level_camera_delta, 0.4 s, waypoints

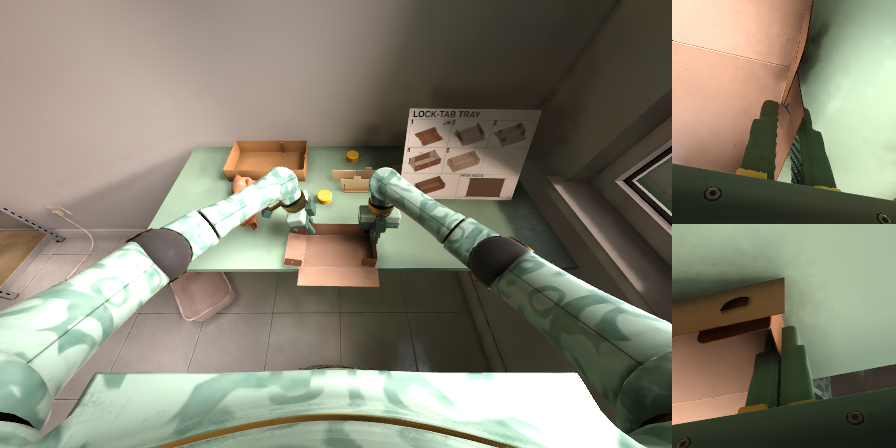R 119 598 369, -2 99 -17, 100 1 -2, 0. L -79 593 409, 27 96 1, 2 -1 100, 11. Base. Head 0 54. Camera 1393, 0 81 58, 100 0 0

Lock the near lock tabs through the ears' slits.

R500500500500500500501 L501500500500500500496 B500500500
